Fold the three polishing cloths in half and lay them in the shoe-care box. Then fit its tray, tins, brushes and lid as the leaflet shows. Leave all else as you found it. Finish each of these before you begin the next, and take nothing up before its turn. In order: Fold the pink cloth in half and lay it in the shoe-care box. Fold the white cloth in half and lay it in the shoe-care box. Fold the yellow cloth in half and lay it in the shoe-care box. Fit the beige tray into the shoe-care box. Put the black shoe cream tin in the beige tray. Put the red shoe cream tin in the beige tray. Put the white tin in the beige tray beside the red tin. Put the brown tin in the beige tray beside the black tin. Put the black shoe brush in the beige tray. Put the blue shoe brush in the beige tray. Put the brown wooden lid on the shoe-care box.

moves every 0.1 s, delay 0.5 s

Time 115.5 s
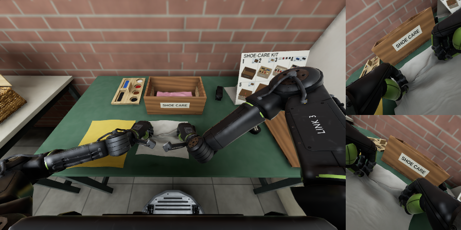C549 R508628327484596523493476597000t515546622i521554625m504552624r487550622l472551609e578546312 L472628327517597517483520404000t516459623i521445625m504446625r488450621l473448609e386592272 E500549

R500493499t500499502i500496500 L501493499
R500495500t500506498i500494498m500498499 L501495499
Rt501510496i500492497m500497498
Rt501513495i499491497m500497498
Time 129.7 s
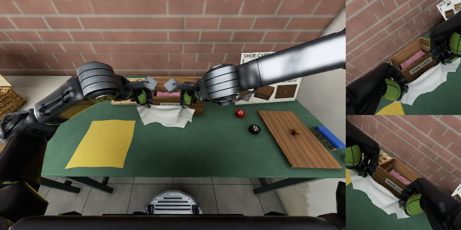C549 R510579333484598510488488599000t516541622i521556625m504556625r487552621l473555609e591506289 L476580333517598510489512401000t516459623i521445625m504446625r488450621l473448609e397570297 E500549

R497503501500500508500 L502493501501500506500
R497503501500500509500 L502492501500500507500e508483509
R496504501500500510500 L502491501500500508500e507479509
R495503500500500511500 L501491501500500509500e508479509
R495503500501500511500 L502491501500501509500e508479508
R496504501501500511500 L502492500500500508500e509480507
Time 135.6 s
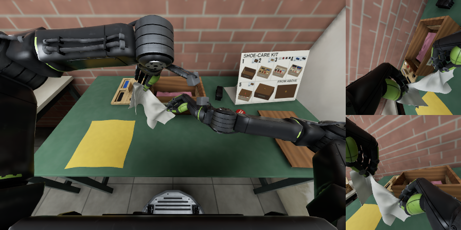C549 R496589338416553511502482598000t516541623i521556625m504555625r487551621l473554609e609572289 L476563337452587511483503402000t516460623i521445625m504447625r488451621l473449609e418527306 E500549

hold
hold
Rt500492500i500508500m500508500r500508500l500508500
R498500499
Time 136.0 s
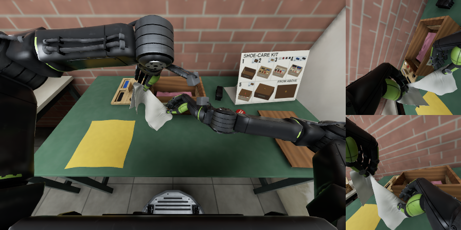C549 R496589338416553511502482598013t515533625i521561626m504561626r487561621l472563609e609572289 L476563337452587511483503402000t516460623i521445625m504447625r488451621l473449609e418527306 E500549

hold
R498500499t500490500i500509500m500509500r500510500l500509500
R498500499m500508500r500508500e498505500
R498500500e497507500
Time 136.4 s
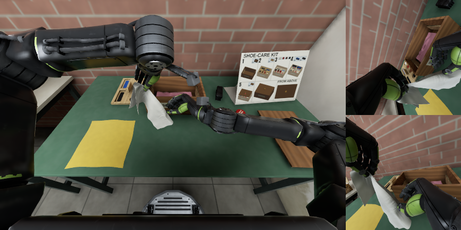C549 R496589338416553511502482598014t515532625i521561626m504561626r487561621l472564609e609572289 L476563337452587511483503402000t516460623i521445625m504447625r488451621l473449609e418527306 E500549

Re498504500
R498499499
hold
hold
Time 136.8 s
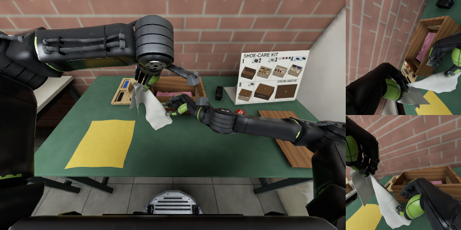C549 R496589338416553511502482598032t515523625i521570626m504570626r487571621l472573609e609572290 L476563337452587511483503402000t516460623i521445625m504447625r488451621l473449609e418527306 E500549

hold
hold
hold
R500499499
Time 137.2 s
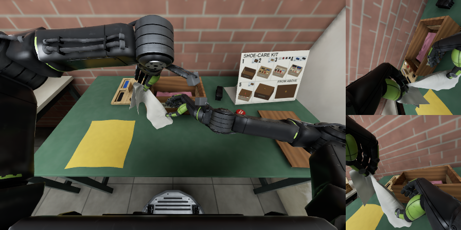C549 R495589338416553511502482598044t515517625i521576626m504576626r487577621l472578609e608574290 L476563337452587511483503402000t516460623i521445625m504447625r488451621l473449609e418527306 E500549

R499499498
R498500496e498507499
R496502493e497515497
R495504492e495521495
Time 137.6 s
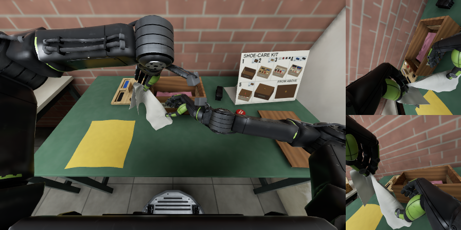C549 R495590338416553511502482598044t515517625i521576626m504576626r487577621l472578609e608574290 L476563337452587511483503402000t516460623i521445625m504447625r488451621l473449609e418527306 E500549

R495504493t500505500i500499500m500499500r500496500l500496500e494523494
R495504495t501510498i500496499m500498499e494520495
R496503497t500504499i500499500m500499500e494515497
R498501498t501507498i500496499m500497499e497508498
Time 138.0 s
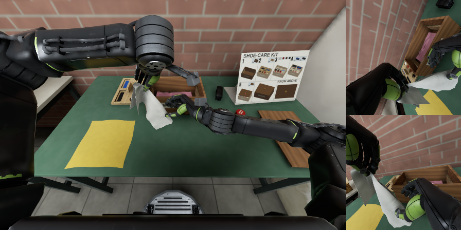C549 R495590338416553511502482598044t515517625i521576626m504576626r487577621l472578609e608575289 L476563337452587511483503402000t516460623i521445625m504447625r488451621l473449609e418527306 E500549

R499500499t500498500i500501500m500501500r500497500l500498500e499503500
Rt500504500i500497500m500499500r500496500l500497500
Rt499501501i500495501m500494501r500495500l500495500
Ri500490501m500489501r500496500l500495500
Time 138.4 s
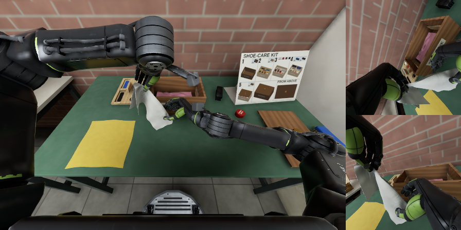C549 R493592335416553511502482598039t515522625i521575625m504576625r487574621l472575609e606584287 L476563337452587511483503402000t516460623i521445625m504447625r488451621l473449609e418527306 E500549

Rt500502501i500495500m500493500r500496500l500495500
Rt500503500i500496499m500494499r500496500l500496500
Rt500504499i500496499m500498499r500492500l501493500
Rt501510497i500493498m500497499l501494500
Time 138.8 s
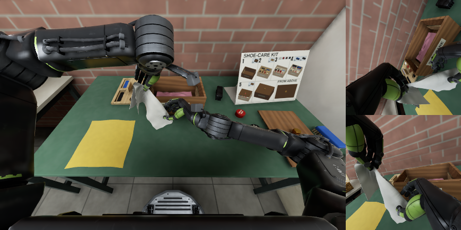C549 R493592335416553511502482598034t515525624i521573625m504575625r487571621l472573609e605586287 L476562337452587511483503402000t516460623i521445625m504447625r488451621l473449609e418527306 E500549

Rt501515496i500491498m500496499l500495500
Rt501513496i500492498r500498500
Rt501509497m500497499r500498500l500498500
Ri499496499m500497499r500497500l500498500
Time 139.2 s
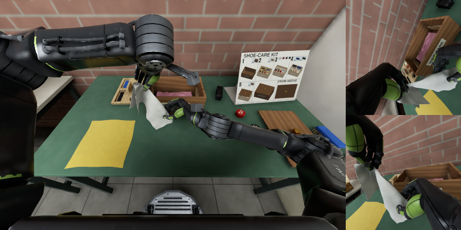C549 R493592335416553511502482598022t515528625i521565625m504565625r487565621l472567609e605586287 L476562337452587511483503402000t516460623i521445625m504447625r488451621l473449609e418527306 E500549

Rt501505499l500498500
Rm500498500r500498500l500498500
Rt501506498i500495499m500498500r500498500l500498500
Rt501506498i500494499m500498500l500498500
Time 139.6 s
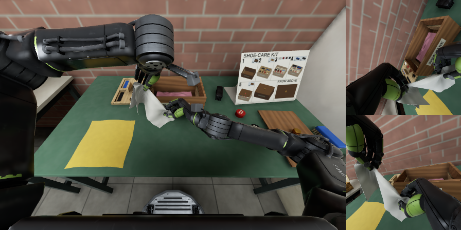C549 R493592335416553511502482598002t516541621i521556623m504561624r487559621l472561609e605586287 L476562337452587511483503402000t516460623i521445625m504447625r488451621l473449609e418527306 E500549

Ri500493498m500498500r500498500l500498500
Rt501507498m500498500
Ri500493498m500498500r500498500l500498500
Rt501508497m500498499
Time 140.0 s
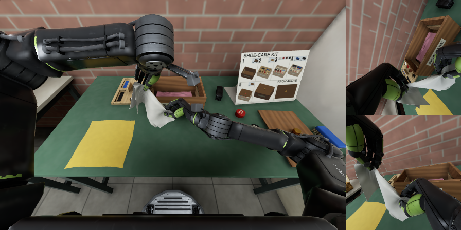C549 R493592335416553511502482598000t516542621i520556624m504558623r487556621l472558609e605586287 L476562337452587511483503402000t516460623i521445625m504447625r488451621l473449609e418527306 E500549

Ri499492497m500497499
Rt501509497i499492497r500499500l501499500
hold
Rr500499500
Ri500491497l500499500
R502496500500500498500r500499500 L499499499500500498500e497497498
R505493501500500495500m501497499 L498498500501500496500e493495496
R508489503501500492500t501510496 L498497500501500493500e488494493
R510487505500500490500 L498497500500500490500e485494491
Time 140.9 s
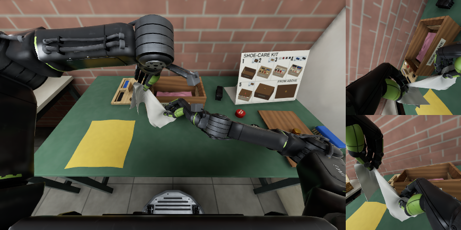C549 R493592335416553511502482598000t515542622i521556625m504555624r487552621l473554609e605586287 L476562337452587511483503402000t516460623i521445625m504447625r488451621l473449609e418527306 E500549

R512486507500500488500 L498497501500500489500e484493490
R512485507500500488500 L498497502500500489500
R512484506500500488500 L499498503500500490500
R512483506500500488500 L500498503500500490500
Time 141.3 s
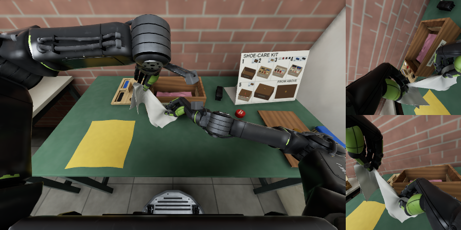C549 R494591336419557511501482598000t516542622i522555625m504555624r487551621l472553609e605584288 L476563338455589512483505402000t516460623i521445625m504447625r488451621l473449609e417526306 E500549

R511482506500500488500 L501497504501500490500
R511482505500500488500 L501497504501500490500
R511482505501500488500 L501497505500500490500e490506496
R511482506501500488500 L502497505500500490500e491505496
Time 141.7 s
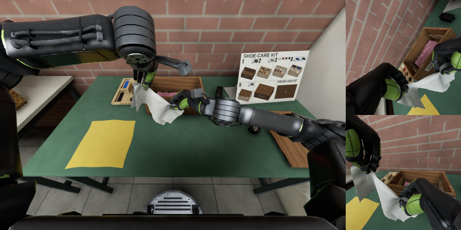C549 R500586339429570511499482598000t516542622i522555625m504555624r487551621l472553609e607572291 L476562339470595511484507402000t516460623i521445625m504447625r488451621l473449609e411524302 E500549

R510482506500500488500 L502497506500500491500
R510481506500500488500 L503498506500500491500
R510482507500500488500 L504499507500500491500
R509483508499500489500 L505499507500500492500e496513502
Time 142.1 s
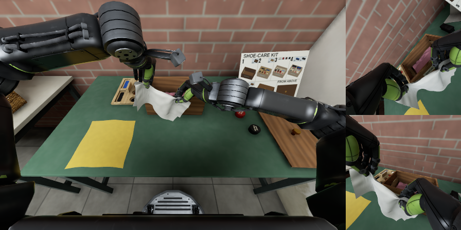C549 R506579341442581512496483598000t516542622i522555625m504555624r487551621l472553609e607561294 L477562341484598512485510402000t516460623i521445625m504447625r488451621l473449609e406528301 E500549

R508483508499499489500 L505499508500500492500e499513503
R508483508499499488500 L506499508500500492500
R508483507500500489500 L506499508500500492500
R507485506500500490500 L505499507500500493500
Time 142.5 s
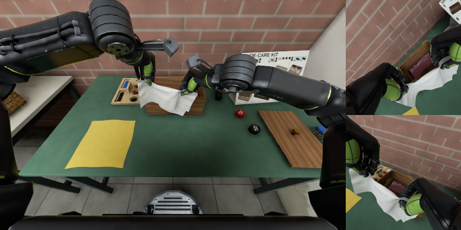C549 R511571344458590512492484598000t516543622i522555625m504555624r487551621l473553609e606552296 L479561344498599511487511402000t516460623i521445625m504447625r488451621l473449609e403530299 E500549

R506489505500500492500 L504499504499500495500
R504492503500500495500 L503499502500500496500
R502495501500500497500 L502499501
R500497500 L500499500500500499500
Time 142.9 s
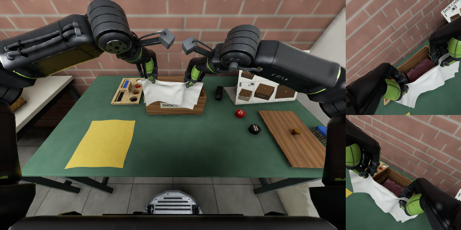C549 R515565348473596510489487599000t515543622i522555625m504555624r487551621l473553609e602544298 L482561347509599511488512401000t516460623i521445625m504447625r488451621l473449609e401534300 E500549

L500499499
R500499499
hold
hold
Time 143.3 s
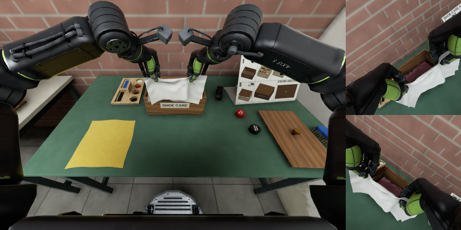C549 R518561350483598509488488599000t515543622i522555625m504555624r487551621l472553609e599539299 L484561350517598510489512401000t516460623i521445625m504447625r488451621l473449609e401537300 E500549

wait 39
R501499506 L500498506
R501499515 L501498515
R501500524 L501498523
R501500529 L501498529
R502500531 L501497531
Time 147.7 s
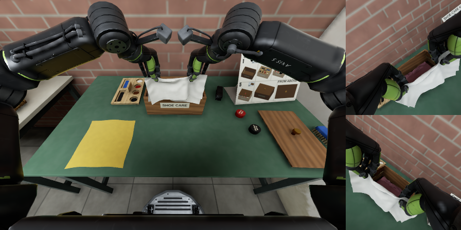C549 R518560351484598509488489599000t515543622i522555625m504555624r487551621l472553609e599538300 L484561350517598510489512401000t516460623i521445625m504447625r488451621l473449609e401537300 E500549

R501500531 L502497530
R501501530 L501498530
R500503529 L500501529e512500506
R499509523 L499507523
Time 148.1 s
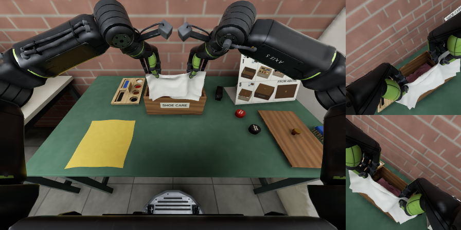C549 R518561359484598509488489599000t515543622i522555625m504555624r487551621l473553609e597539301 L484560358517598510489512401000t516460623i521445625m504447625r488451621l473449609e403538302 E500549

R499516515 L499512516
R500523506 L500521507
R500528500 L500526500
R500531496 L500529496
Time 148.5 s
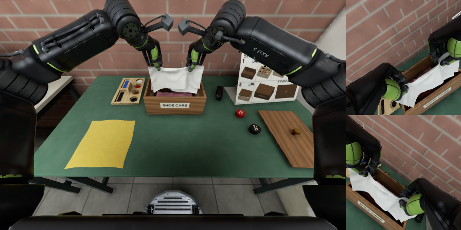C549 R519561372484598509488489599000t515543622i522555625m504555624r487551621l473553609e592540304 L485560371517598510489512401000t516460623i521445625m504447625r488451621l473449609e409538305 E500549

R500531495 L500529496
R500531495 L500529496
R500531495 L500528495
R500528495 L500526495e497509499
